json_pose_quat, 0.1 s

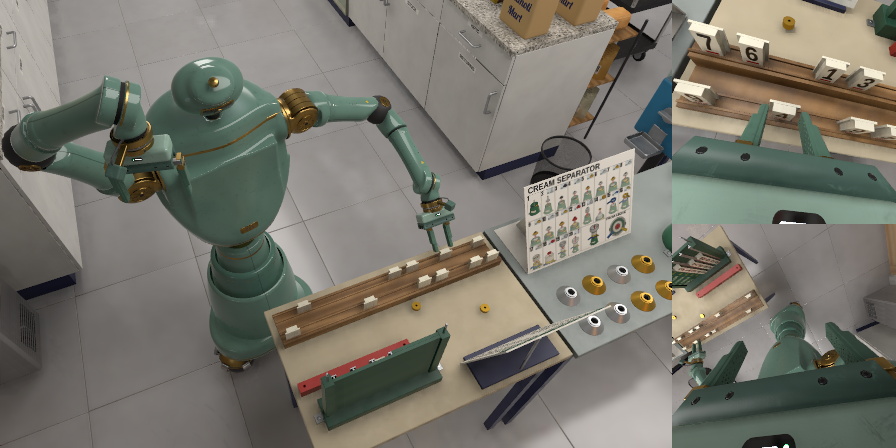R 338 -221 633, 5 -1 -100, -43 -90 -2, 110. L 481 512 50, 70 -12 -70, -17 -99 0, 43. Base. Camera 1067 -273 1364, -51 33 -79, 54 84 0
{"right": {"position": [0.338, -0.221, 0.633], "rotation": [0.002, -0.975, 0.218, -0.027], "gripper": 0.110}, "left": {"position": [0.481, 0.512, 0.050], "rotation": [0.034, 0.918, -0.080, 0.386], "gripper": 0.043}, "base": [0.000, 0.000, 0.000]}

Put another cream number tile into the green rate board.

{"left": {"position": [0.481, 0.514, 0.033], "rotation": [0.033, 0.918, -0.079, 0.387]}}
